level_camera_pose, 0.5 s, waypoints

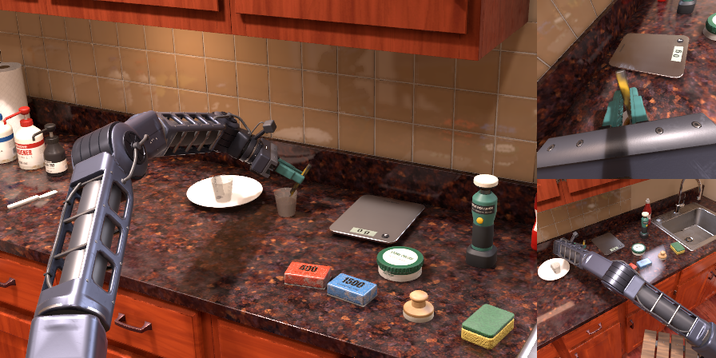R 33 847 1939, 83 56 0, 0 0 -100, 13. Camera 947, -2 40 92, 100 5 0
R508712735583556500500500400013

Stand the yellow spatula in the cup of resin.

R508712735583556500500500400042
